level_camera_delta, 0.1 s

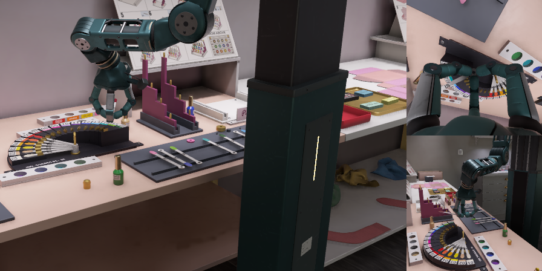R -225 469 1431, -6 100 7, -83 -1 -56, 10, tips 0 -14 136, 11 6 137, -12 7 136. Base. Camera 564, 1 33 94, 100 -4 0

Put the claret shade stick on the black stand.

R483500494500481498490t500502498i498498498m503497497 B500500500
